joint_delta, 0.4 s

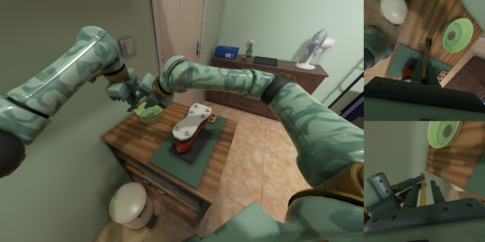R joints 94 43 -77 115 80 -69 -50, 560 -73 294, 61 48 -64, -27 -63 -73, 32. L joints 95 -2 -63 59 112 -120 -31, 586 -49 280, 15 -19 -97, 76 -60 24, 11. Torso joints 311. Base. Head -26 43. Camera 151 -37 553, 66 -33 -68, -44 -90 0

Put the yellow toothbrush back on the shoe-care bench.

R569591527595618446523501 L500499500499500501500489 B500500500
